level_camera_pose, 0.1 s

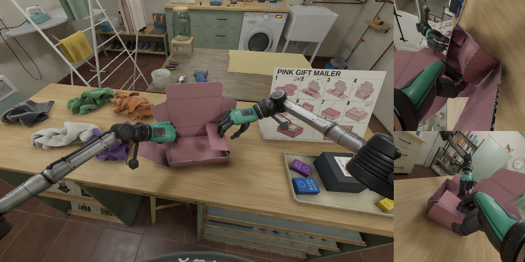R 122 492 431, -39 92 -5, -91 -39 -11, 37, tips 15 21 125, 21 72 125, 4 73 125, -12 74 122, -27 75 109. L -102 522 437, 10 83 55, -99 14 -4, 0, tips 18 -42 123, 25 -55 126, 6 -51 124, -10 -43 56, -22 -42 51. Base. Head 0 46. Camera 572, 0 73 68, 100 0 0
R530623358461592495409461489037t500500500i500500500m500500500r500500500l500500500 L474631359510583555401514496000t500500500i500500500m500500500r500500500l500500500 B500500500 E500500

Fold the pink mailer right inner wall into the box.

R530624358463593495408462489038i500502500m500502501 L475631359510583554401514497000t504466481i494520490m498515490 E501500
